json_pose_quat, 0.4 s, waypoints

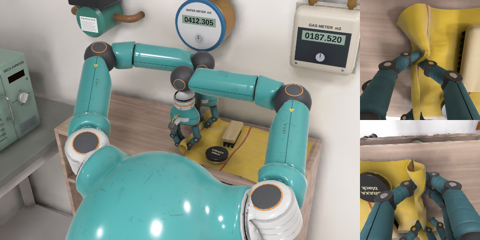R 384 127 39, 8 3 -100, -3 100 3, 0, tips 0 -9 146, 12 5 148, -12 4 147. L 518 125 39, 15 4 -99, 2 -100 -4, 7, tips 0 4 146, 12 -6 149, -12 -33 146. Base. Camera -571 -391 789, 74 42 -52, 47 -88 -3
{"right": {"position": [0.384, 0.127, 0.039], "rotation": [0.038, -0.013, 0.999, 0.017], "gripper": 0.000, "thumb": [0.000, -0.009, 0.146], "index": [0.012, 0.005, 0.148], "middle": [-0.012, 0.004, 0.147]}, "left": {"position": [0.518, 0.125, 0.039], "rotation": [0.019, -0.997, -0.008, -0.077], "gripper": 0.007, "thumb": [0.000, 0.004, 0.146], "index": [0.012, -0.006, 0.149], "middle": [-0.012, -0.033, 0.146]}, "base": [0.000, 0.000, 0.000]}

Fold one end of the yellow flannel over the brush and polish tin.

{"right": {"position": [0.384, 0.117, 0.053], "rotation": [0.062, -0.009, 0.998, 0.026], "thumb": [0.000, 0.009, 0.137], "index": [0.012, -0.011, 0.140], "middle": [-0.012, -0.009, 0.141]}, "left": {"position": [0.518, 0.114, 0.054], "rotation": [0.030, -0.995, -0.008, -0.092], "gripper": 0.000, "thumb": [0.000, -0.005, 0.141], "index": [0.012, 0.006, 0.144], "middle": [-0.012, -0.034, 0.146]}}
